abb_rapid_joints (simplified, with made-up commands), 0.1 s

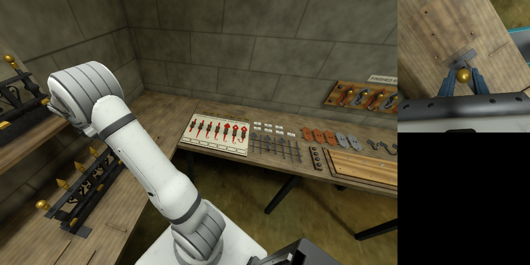R joints -6 35 87 -17 62 109, 643 8 234, -3 -26 -97, -100 7 1, 32. Torso joints 539. Base. Camera -22 89 774, 48 -53 -70, -74 -67 0
MoveAbsJ [-6.3,34.9,87.3,-16.5,62.1,108.6], v10, fine, tool0;
g_MoveTo 31.6;
Set_torso [538.7];
Set_base [0.0,0.0,0.0];

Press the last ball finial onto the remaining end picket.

MoveAbsJ [-6.3,34.9,87.4,-16.6,61.9,108.6], v20, fine, tool0;
g_MoveTo 38.6;
Set_base [-0.2,0.0,0.0];
